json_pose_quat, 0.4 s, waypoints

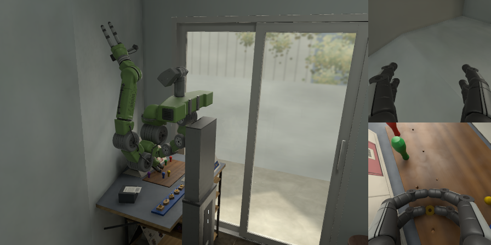R 449 -470 18, -20 -52 -83, -93 37 -1, 0, tips 18 -8 131, 18 4 131, -18 16 130, -18 -16 130. L 263 286 1102, 66 -31 68, 26 -76 -60, 126, tips 18 74 147, 18 -74 147, -18 -74 147, -18 74 147. Base. Camera -709 1454 1099, 42 -86 -28, -90 -44 2
{"right": {"position": [0.449, -0.470, 0.018], "rotation": [0.239, 0.536, -0.793, 0.166], "gripper": 0.000, "thumb": [0.018, -0.008, 0.131], "index": [0.018, 0.004, 0.131], "middle": [-0.018, 0.016, 0.130], "ring": [-0.018, -0.016, 0.130]}, "left": {"position": [0.263, 0.286, 1.102], "rotation": [0.235, -0.306, 0.257, -0.886], "gripper": 0.126, "thumb": [0.018, 0.074, 0.147], "index": [0.018, -0.074, 0.147], "middle": [-0.018, -0.074, 0.147], "ring": [-0.018, 0.074, 0.147]}, "base": [0.000, 0.000, 0.000]}

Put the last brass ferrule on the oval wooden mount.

{"right": {"position": [0.449, -0.469, 0.026], "rotation": [0.240, 0.536, -0.792, 0.166], "thumb": [0.018, -0.007, 0.130], "index": [0.018, 0.002, 0.129], "middle": [-0.018, 0.013, 0.129], "ring": [-0.018, -0.012, 0.129]}}
